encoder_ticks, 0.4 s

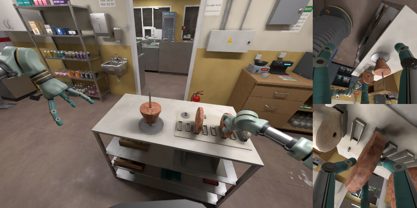R joints 53 63 -60 94 58 -73 -15, 613 -490 123, 62 -26 -74, 33 94 -6, 47, tips 0 -31 147, 27 16 147, -27 16 147. L joints 109 53 -98 70 -99 115 22, 545 350 333, -1 -37 -93, 76 60 -25, 142, tips 0 82 147, 71 -41 147, -71 -41 147. Torso joints 437. Base. Camera 115 -4 650, 82 -4 -57, -5 -100 0
2653,2761,1366,3115,2712,1216,1881,47,0,-31,147,27,16,147,-27,16,147,3291,2650,929,2844,926,3357,2293,142,0,82,147,71,-41,147,-71,-41,147,437,0,0,2048

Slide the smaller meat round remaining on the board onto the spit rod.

2652,2761,1366,3115,2712,1217,1881,32,0,-22,147,21,12,147,-20,11,147,3291,2650,929,2844,926,3357,2293,142,0,82,147,71,-41,147,-71,-41,147,437,0,0,2048
